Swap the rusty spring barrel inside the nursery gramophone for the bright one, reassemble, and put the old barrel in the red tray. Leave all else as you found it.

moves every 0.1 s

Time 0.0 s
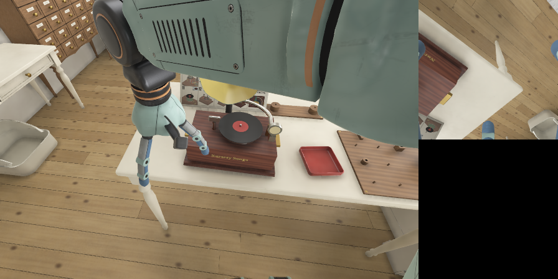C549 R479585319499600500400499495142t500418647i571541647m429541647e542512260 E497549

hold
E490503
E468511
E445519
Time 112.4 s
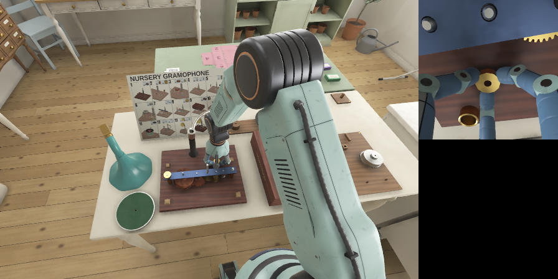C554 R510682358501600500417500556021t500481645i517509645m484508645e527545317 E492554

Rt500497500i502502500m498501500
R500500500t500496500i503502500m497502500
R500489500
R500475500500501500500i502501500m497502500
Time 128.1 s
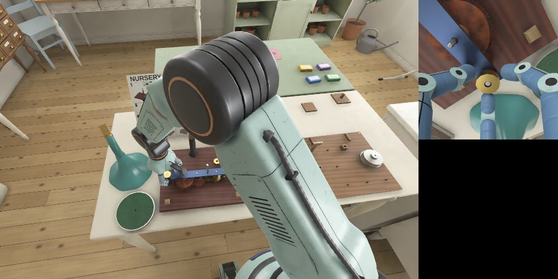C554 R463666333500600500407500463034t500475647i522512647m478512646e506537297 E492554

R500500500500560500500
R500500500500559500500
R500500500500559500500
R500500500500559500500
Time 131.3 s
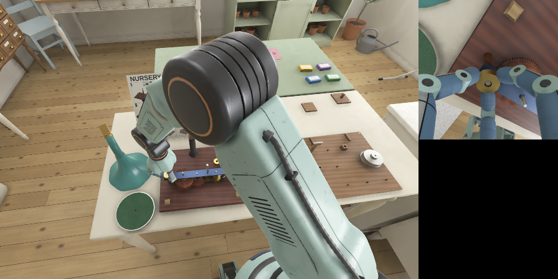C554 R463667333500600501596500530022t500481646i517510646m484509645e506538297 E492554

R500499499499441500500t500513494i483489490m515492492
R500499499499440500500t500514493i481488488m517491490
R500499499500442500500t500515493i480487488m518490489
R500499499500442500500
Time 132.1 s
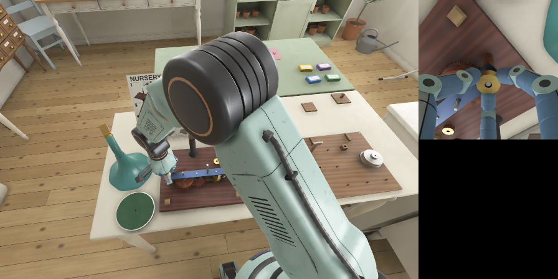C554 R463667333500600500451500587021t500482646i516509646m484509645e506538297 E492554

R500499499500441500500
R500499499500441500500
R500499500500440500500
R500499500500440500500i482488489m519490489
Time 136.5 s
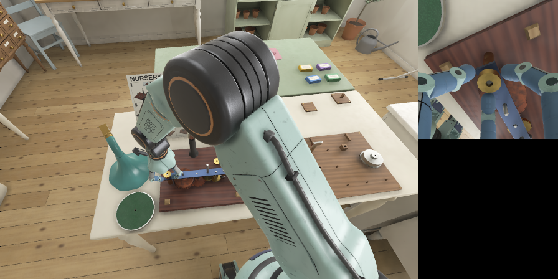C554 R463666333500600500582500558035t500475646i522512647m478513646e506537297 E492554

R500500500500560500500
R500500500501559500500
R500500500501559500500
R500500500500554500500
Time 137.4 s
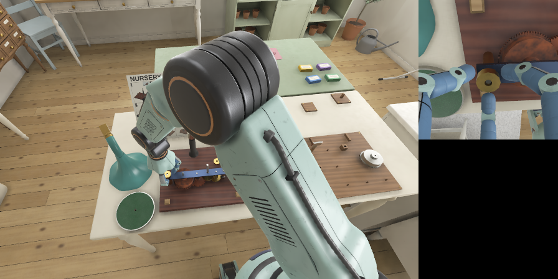C554 R463666333500600500589500454035t500475646i522512647m478513646e506537297 E492554

R500500500500498500500
R500500500500498500500t500504500i496498500m504498500
R500500500500497500500t500504500i496498500m504497500
R500500500500495500500t500501500i497499499m502498499
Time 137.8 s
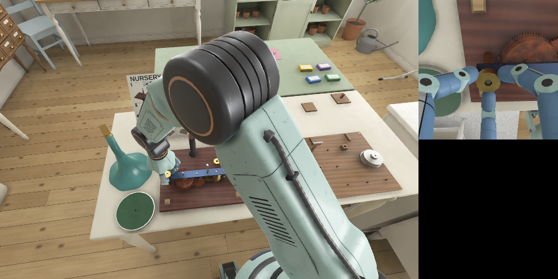C554 R463666333500600500590500457026t500479646i518510647m482511646e506537297 E492554

R500500500500490500500t500507497i490494495m509494495
R500500500500472500500t500513494i483490490m517491491
R500500500500452500500t500516492i480487487m520489488
R500499500500443500500i481487488m519490489
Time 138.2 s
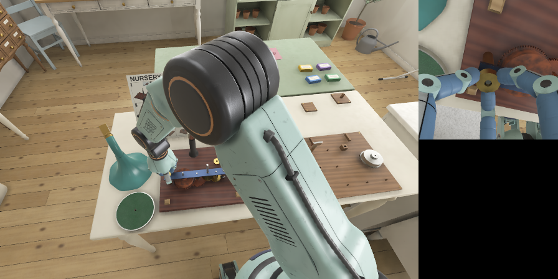C554 R463666333500600500599500487021t500481646i516510646m484509645e506537297 E492554

R499499500500442500500i482487489
R499499500500441500500
R499499499500441500500i482486489
R499499499500440500500
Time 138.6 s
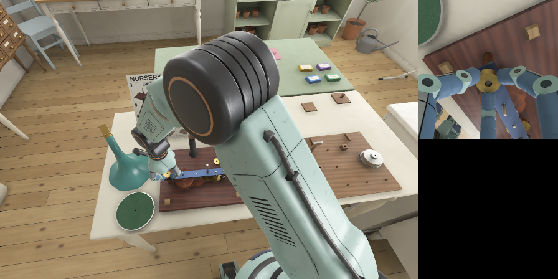C554 R463666333500600501565500576021t500482645i515511645m485509645e506537297 E492554

R499499499500440500500
R499499499500441500500
R499499499499441500500
R500499499499442499500
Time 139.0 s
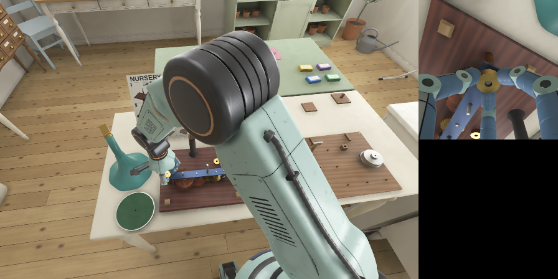C554 R463666334499600500482500598020t500482645i515510646m484509645e506537297 E492554

R500499499500441500500
R500499498500441500500i483485489m519490489
R500499498500440500500
R500499499500441499500
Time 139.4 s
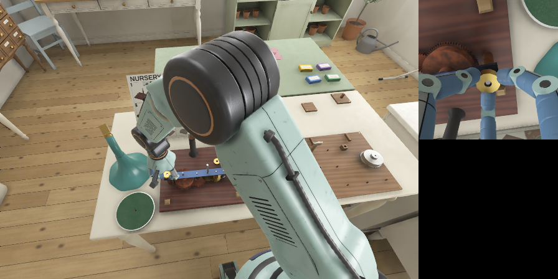C554 R463666334499600501412499548020t500482645i515510646m484509645e506537297 E492554

R500499499500441499500
R500499498499440500500
R501499499499441500500
R501499499500441500500i484485489
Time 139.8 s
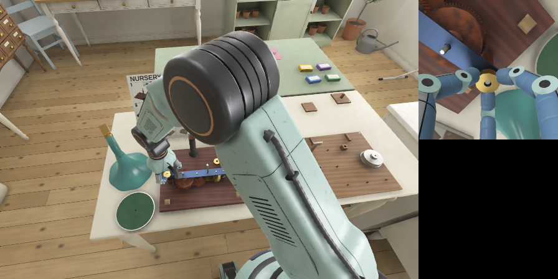C554 R463666333499600500408499462020t500481645i515510646m484509645e506537297 E492554

R501499499500441500500
R501499499500440499500
R501499499500440499500
R501499499500440500500
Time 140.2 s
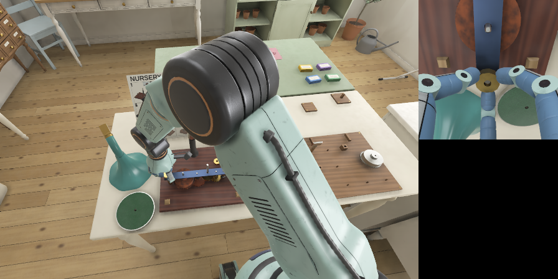C554 R463666333500600500471500404020t500481646i515509646m485509645e506537297 E492554

R501499500500440500500
R501499500500441500500
R500499500500445500500
R500499500500466500500
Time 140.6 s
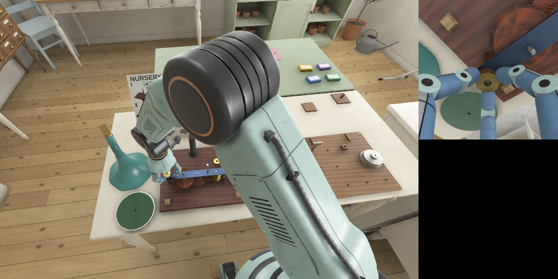C554 R463666333500600500555500416020t500481646i516509646m485509645e506537297 E492554

R500499500500488500500
hold
hold
hold
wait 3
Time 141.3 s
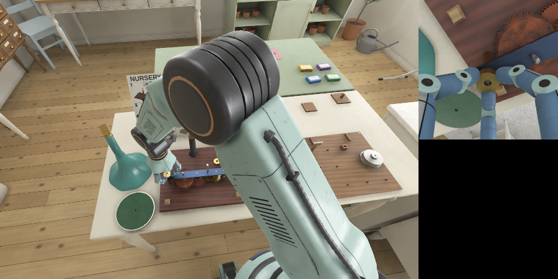C554 R463666333500600500563500422020t500481646i516509646m485509645e506537297 E492554

Ri484485488m517490490
hold
hold
R500499501500501500500t500508497i491492495m509495496
R500499501500502500500t500501500i499500500m500500501
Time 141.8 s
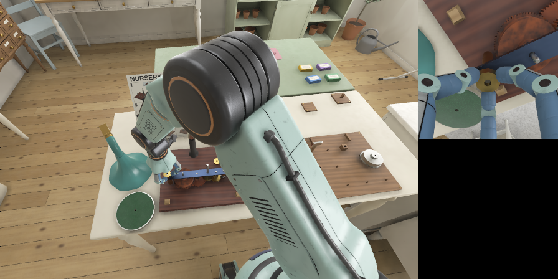C554 R463666333500600500562500422021t500480646i517509646m485509646e506537297 E492554

R500499500500504500500t500498500i502501500m498501500
R500499500500509500500t500496500i503502500m497502500
R500500500500528500500m498501499
R500500500500547500500
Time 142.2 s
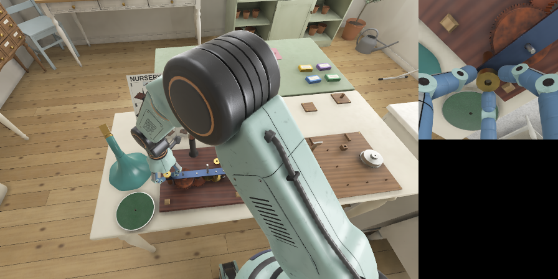C554 R463666333500600500536500407028t500477646i519511646m482511646e506537297 E492554

R500500500500556500500i502501500m498501500
R500500500500558500500t500499500i502501500m497501500
R500500500500558500500t500498500i502502500m497501501
R500500500500558500500
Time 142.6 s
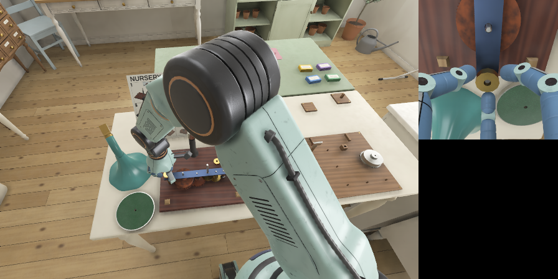C554 R463666333500600500452500413033t500475646i521512646m479512646e506537297 E492554

R500500500500557500500m498501501
R500500500500558500500
R500500500500558500500
R500500500500557500500
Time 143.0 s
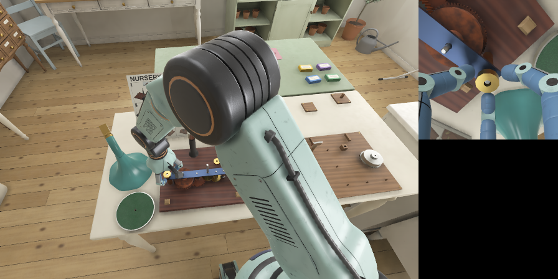C554 R463666333500600500402500480035t500474646i522513646m478513647e506537297 E492554

R500500500500558500500
R500500500500559500500
R500500500500558500500
R500500500500557500500
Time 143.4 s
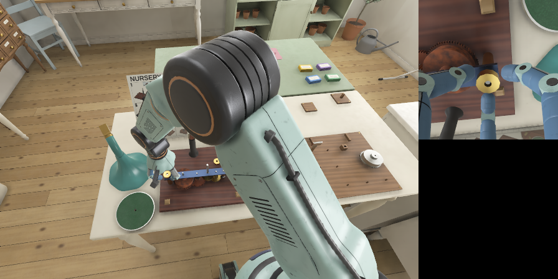C554 R463666333500600500422500563035t500474646i522513646m478513647e506537297 E492554

R500500500500558500500
R500500500500558500500
R500500500500557500500
R500500500501558500500
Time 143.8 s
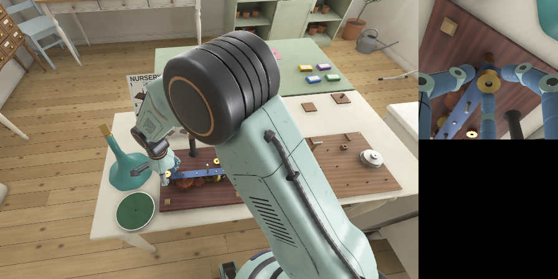C554 R463666333500600500498500600035t500474646i522513646m478513647e506537297 E492554

R500500500501558500500
R500500500500558500500
R500500500500558500500
R500500500500555500500
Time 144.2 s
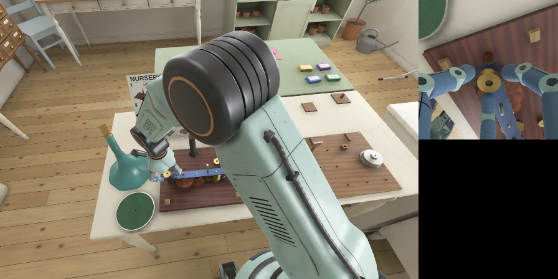C554 R463666333500600500575500566035t500474646i522513646m478513647e506537297 E492554

R500500500500534500500
hold
hold
R500500500501500500500
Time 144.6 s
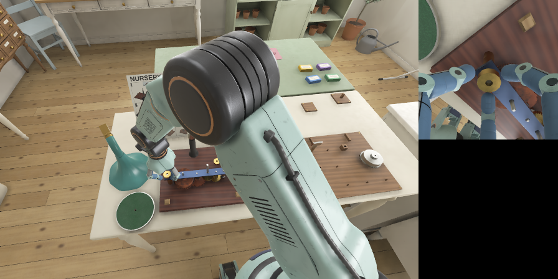C554 R463666333500600500586500550035t500474646i522513646m478513647e506537297 E492554

hold
hold
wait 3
R500501500
hold
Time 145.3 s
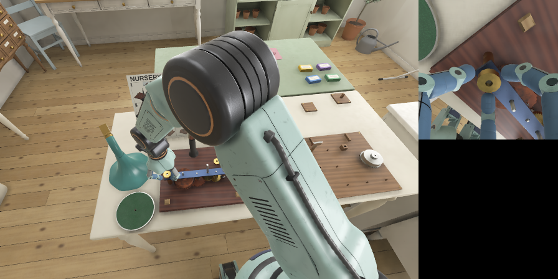C554 R463666333500600501586500550035t500474646i522513646m478513647e506537297 E492554

hold
hold
R500500500500499500500t500504501i497498501m505497500
R500500500500498500500
R500500500500498500500t500504500i496497500
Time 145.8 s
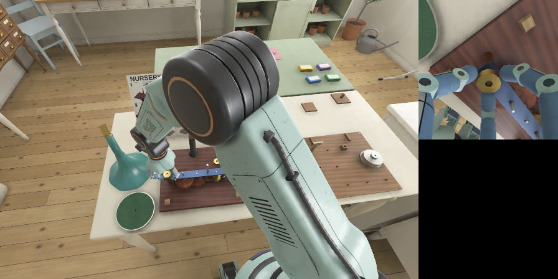C554 R463666333500600501586500552028t500478647i520512647m481511647e506537297 E492554

R500500500500498500500t500501499i498499499m501499499
R500500500500496500500t500506498i493496497m507496497
R500500500500490500500t500511496i486492493m514492493
R500500500499472500500t500516493i480488488m521488488
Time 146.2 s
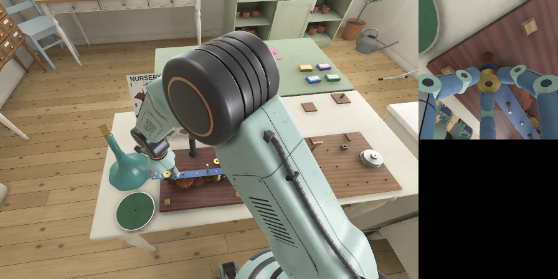C554 R463666333500600501577500563022t500482646i516510646m483509646e506537297 E492554

R500499500499453500500t500512494i483489490m518491490
R500499500500445500500t500512494i482489490m519491490
R500499500500442500500t500513494i481488489m520491489
R500498500500442500500t500514493i481488488m521491488
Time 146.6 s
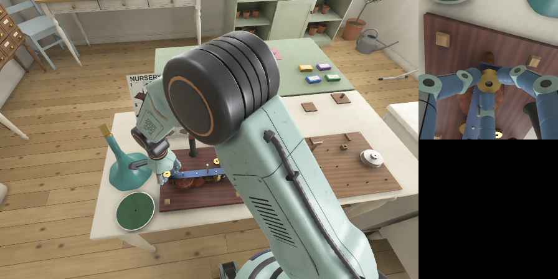C554 R463666333500600500506500600021t500482645i516510646m483508646e506537297 E492554

R500498500500442500500
R499498499500442500500
R499498499499442500500
R499498499499442500500
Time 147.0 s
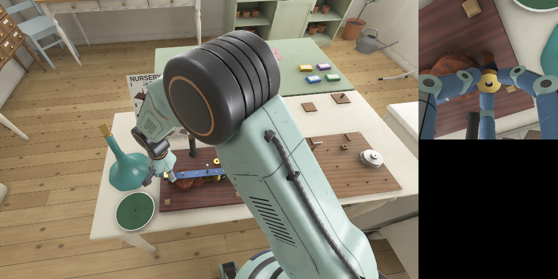C554 R463666333500600500428500569021t500482645i516510646m483508646e506537297 E492554

R499498499500443500500
R499498499500443500500
R499498499500443500500i482487489m522492488
R500498499500442500500
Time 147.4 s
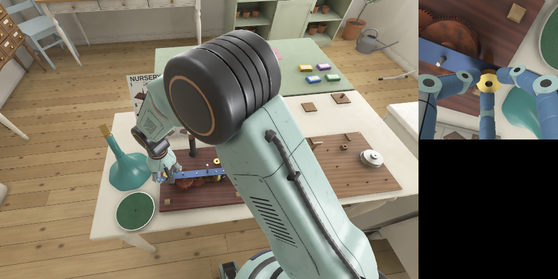C554 R463665334500600500400500501020t500482645i516510646m484508646e506537297 E492554

R500499499500441500500
R500499499500442499500
R500499499500443499500
R500499498500443500500i480489488
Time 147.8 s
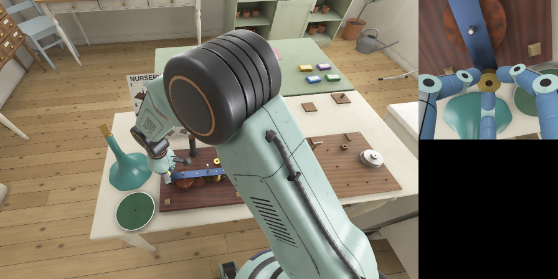C554 R463665334500600501444500417020t500482645i517509646m485509646e506537297 E492554

R500500499500442500500
R501500499500442500500
R501499499499443499500
R501499499500442499500
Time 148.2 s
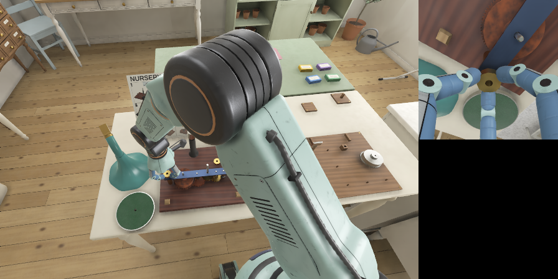C554 R463665334500600500527500404020t500482645i517509646m485509645e506537297 E492554

R501500499500446500500
R501500499500467500500
hold
R500499500500498500500i479490488m519491489
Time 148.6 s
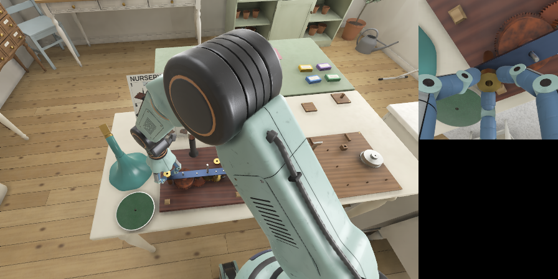C554 R463665333500600501563501423020t500482645i517509646m485509645e506536297 E492554

hold
Rt500512494i482492490m516493491
R500498500500501500500t500509496i485493493m514495494
R501489500500504500500
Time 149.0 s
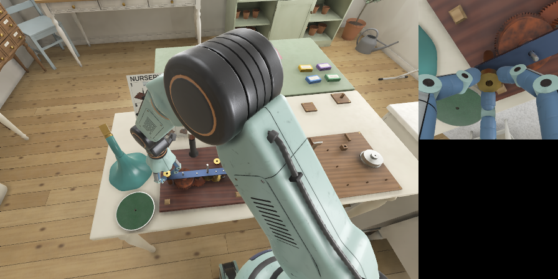C554 R463664333500600501563501422021t500482645i517510646m484509646e507536297 E492554

R501477500500510500500i485493492m514495493
R501467502500524500500i484493492m514494493
R501463506500538500500
R503471515500546500500t500511495i482491490m516493491
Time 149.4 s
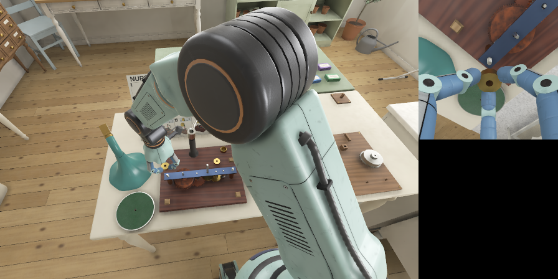C554 R463650335499600501524501403021t500482645i517510646m485509646e511530293 E492554

R505486521499548500500t500512494i480490489m518491490
R505504523499548500500t500514493i478489487m520490488
R505519521500548499500
R504527518500549499500
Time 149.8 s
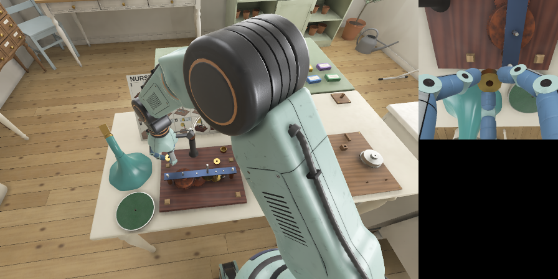C554 R465652344500600500461500408020t500483645i517510646m485509646e512533297 E492554

R504529514501549500500
R504530513501550500500
R503531511500549500500
R502534509500547500500
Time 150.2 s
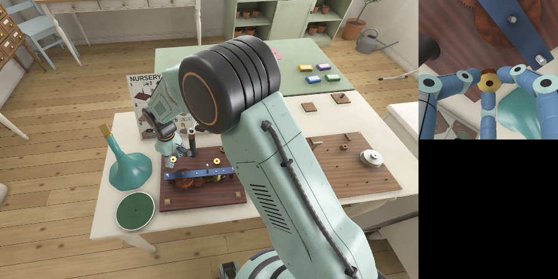C554 R467667350500600499406500467020t500483645i517510646m485509646e509542304 E492554

R502535508501543500500
R501530505501533500500
R501523502500524500500
R500513501500513501500
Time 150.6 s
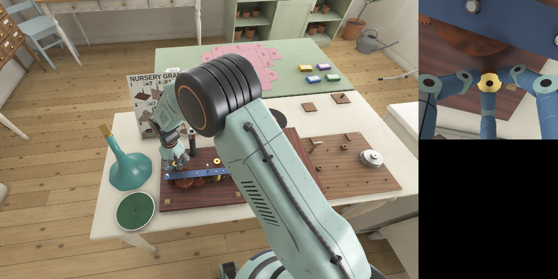C554 R467679352500600499401500511020t500483645i517510646m485509646e506551310 E492554

hold
R500499500501500500500
hold
hold
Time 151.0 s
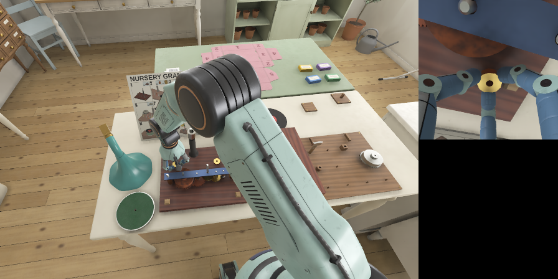C554 R467679352500600500401500512020t500483645i517510646m485509646e506551310 E492554

R500500500
R501502500
R502505500
R501505500499500500500
R500505500t501513494i477490487m519491489
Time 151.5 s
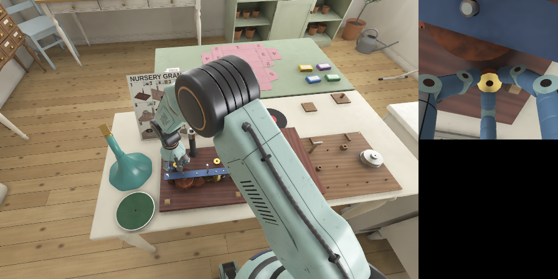C554 R468680352500600500401500512020t500483645i517510646m485509646e505552311 E492554

R500504500
R500504500
R500504500
R500504500
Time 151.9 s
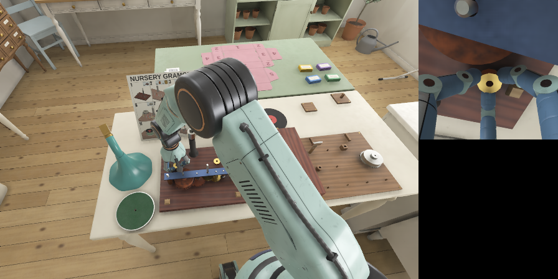C554 R468682352500600499401500512020t500483645i517510646m485509646e505553311 E492554

R500500500
hold
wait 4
Rt501509496i484492492m514494493
Rt500503499i495498498m504498498
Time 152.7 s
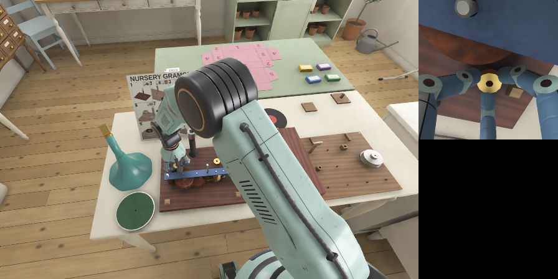C554 R468682352500600499401500512021t500482645i517510646m484509646e505553311 E492554

Rt500499500i501501500m499501500
R500498500t500497500i503502500m497502500
R500486500t500495500i504502500m495503500
R500472500500502500500t500493500i505503500m494504500
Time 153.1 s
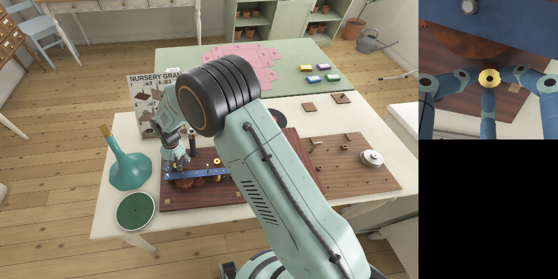C554 R468678352500600499401500513029t500478646i520512646m480511646e506551310 E492554

R501456500500513500500t500494501i504502501
R504445499500526500500
R508439497500536500500i501500500
R515440493500543499500
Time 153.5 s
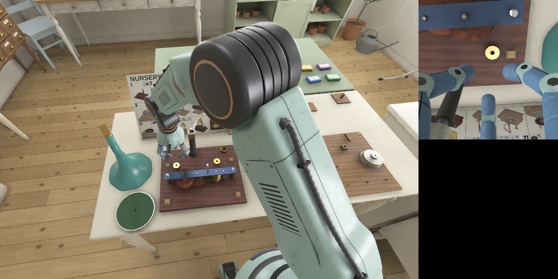C554 R470654351499600500415499552038t500474646i523514647m476514646e513537303 E492554

R530457486500546499500
R543478481500548499500
R545508480499545500500
R540530482499539500500
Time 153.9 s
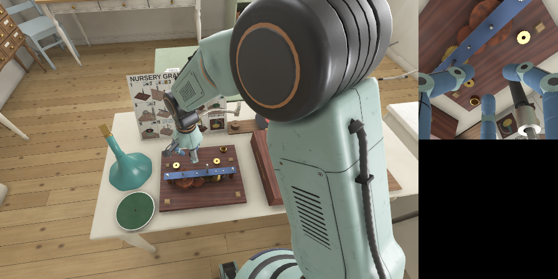C554 R487649344499600500467500594038t500474646i523514646m476514646e523525295 E492554

R527535487499528499500
R514528493500517499500
R505516497500508499500
hold
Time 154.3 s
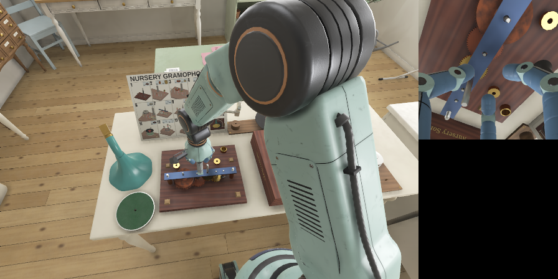C554 R493659341500600500489501599038t500474646i523514646m476514646e524527298 E492554

R500500500
hold
Rt500490500i495497501m504497501
Rt500488501
Rt500488501m505497501
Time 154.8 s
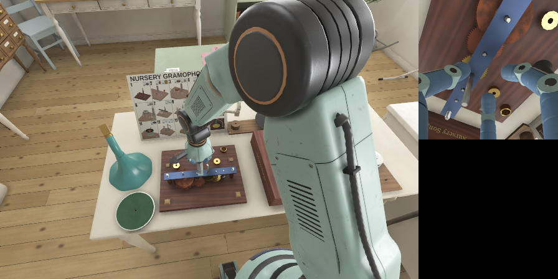C554 R493659341500600500489500599039t500466647i521512647m479512647e524528298 E492554

Rt500488500i495497501m505497501
Rt500489500i495497501m505497501
Rt500492499i495497500m505497500
Ri494496499m506497500
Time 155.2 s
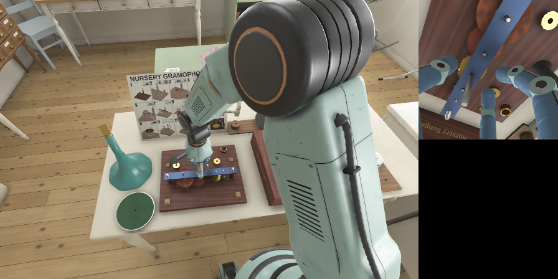C554 R493659341500600500489500599039t500453647i515509648m484509648e524528298 E492554

Ri493496498m507496499
Ri493496498m507496498
Ri494496498m507496497
Rm505497498
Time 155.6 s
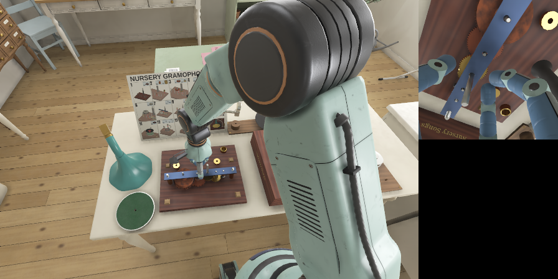C554 R493659341500600500489500599029t500451646i508504646m492505646e524528298 E492554

hold
hold
R500513502
R501525504501501501500
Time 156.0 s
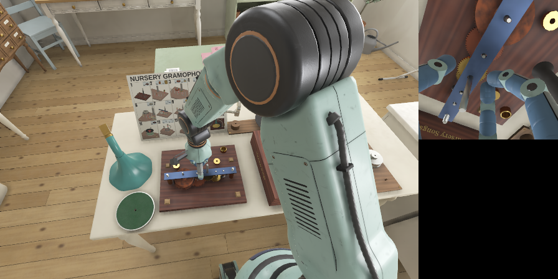C554 R493663341500600500489500599026t500451646i507503646m493503646e523529300 E492554

R501527502
R501521498500500500500
R500513497
Ri498500499
